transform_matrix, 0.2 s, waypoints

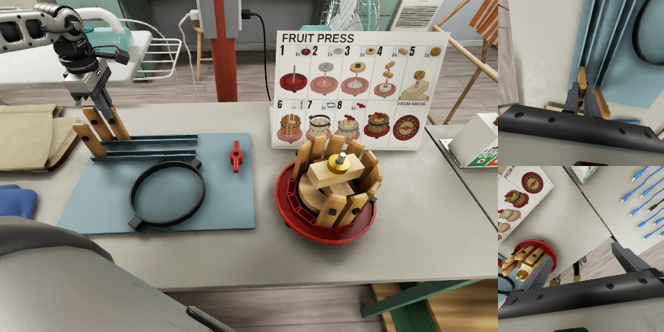R 561 -273 301, 0 0 -100, 0 -100 0, 110. L 398 571 124, 0 0 -100, -88 -47 0, 11. Base. Head 26 52. Camera 108 33 523, 56 27 -78, 43 -90 0
right matrix: 1.000 0.000 0.000 0.561 0.000 -1.000 0.001 -0.273 0.000 -0.001 -1.000 0.301; gripper: 0.110
left matrix: 0.474 -0.880 -0.004 0.398 -0.880 -0.474 0.001 0.571 -0.003 0.003 -1.000 0.124; gripper: 0.011
base: 0.000 0.000 0.000
head: 0.449 0.901

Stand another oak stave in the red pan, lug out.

left matrix: 0.474 -0.881 -0.003 0.398 -0.881 -0.474 0.000 0.571 -0.001 0.002 -1.000 0.137; gripper: 0.000
